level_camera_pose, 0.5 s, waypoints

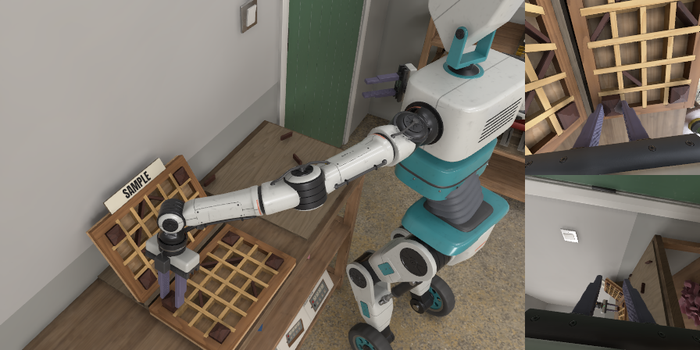R 368 875 1386, -97 0 -24, 0 100 0, 45. L -229 1011 635, -11 98 -18, 84 0 -54, 38. Base. Camera 1070, 0 68 73, 100 0 0
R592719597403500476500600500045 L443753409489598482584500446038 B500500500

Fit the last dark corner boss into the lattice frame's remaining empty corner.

L443755409489598482584500446028
